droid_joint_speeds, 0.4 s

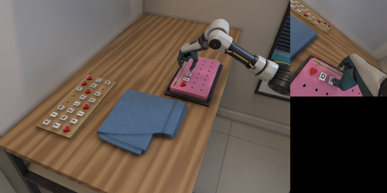R joints 39 51 82 39 -80 13, 546 -580 96, 1 0 -100, 93 -35 1, 19, tips 15 23 125, 15 71 126, 7 44 74, -10 40 66, -22 39 59. Torso joints 259. Base. Camera 591 366 710, 12 -75 -65, -99 -15 0

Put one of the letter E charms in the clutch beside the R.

[0.62, -0.47, -0.73, -0.70, 0.10, -0.08, 0.80, 0.000, 0.000, 0.000, 0.000, 0.000, 0.000, 0.000, 0.000, 0.000, 0.000, 0.000, 0.000, 0.000, 0.000, 0.000, 0.000, 0.000, 0.000, 0.000]
